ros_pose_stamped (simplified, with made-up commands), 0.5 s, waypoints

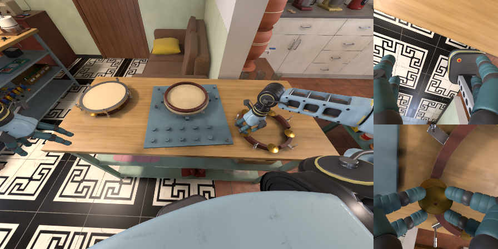R 350 -399 35, 0 0 -100, -2 -100 0, 22, tips 18 -19 109, 19 19 109, -19 19 109, -19 -19 109. L 461 386 153, 0 0 -100, 0 -100 0, 112, tips 19 66 131, 19 -66 131, -19 -66 131, -19 66 131. Base. Head -18 54. Camera 122 -22 548, 55 -18 -82, -30 -95 0
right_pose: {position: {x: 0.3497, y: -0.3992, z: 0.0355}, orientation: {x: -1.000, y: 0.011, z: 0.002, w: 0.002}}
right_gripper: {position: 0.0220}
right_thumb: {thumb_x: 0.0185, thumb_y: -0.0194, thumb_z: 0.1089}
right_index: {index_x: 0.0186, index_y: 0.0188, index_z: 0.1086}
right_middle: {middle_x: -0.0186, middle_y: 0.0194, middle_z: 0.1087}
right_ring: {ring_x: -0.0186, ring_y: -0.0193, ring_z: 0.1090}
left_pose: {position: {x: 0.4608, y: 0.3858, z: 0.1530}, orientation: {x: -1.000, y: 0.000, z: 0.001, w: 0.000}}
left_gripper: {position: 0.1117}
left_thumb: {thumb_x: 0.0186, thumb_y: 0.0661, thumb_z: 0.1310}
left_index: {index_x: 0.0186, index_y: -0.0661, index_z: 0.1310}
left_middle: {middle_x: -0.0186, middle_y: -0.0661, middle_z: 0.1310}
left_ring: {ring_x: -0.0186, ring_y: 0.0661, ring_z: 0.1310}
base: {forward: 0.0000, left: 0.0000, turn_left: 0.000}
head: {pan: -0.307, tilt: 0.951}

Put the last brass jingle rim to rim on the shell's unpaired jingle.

right_pose: {position: {x: 0.3503, y: -0.3973, z: 0.0355}, orientation: {x: -1.000, y: 0.012, z: 0.002, w: 0.002}}
right_gripper: {position: 0.0074}
right_thumb: {thumb_x: 0.0184, thumb_y: -0.0167, thumb_z: 0.1076}
right_index: {index_x: 0.0186, index_y: 0.0157, index_z: 0.1070}
right_middle: {middle_x: -0.0186, middle_y: 0.0153, middle_z: 0.1065}
right_ring: {ring_x: -0.0186, ring_y: -0.0146, ring_z: 0.1065}
left_pose: {position: {x: 0.4610, y: 0.3867, z: 0.1527}, orientation: {x: -1.000, y: 0.000, z: 0.001, w: 0.001}}
base: {forward: 0.0002, left: 0.0001, turn_left: 0.000}
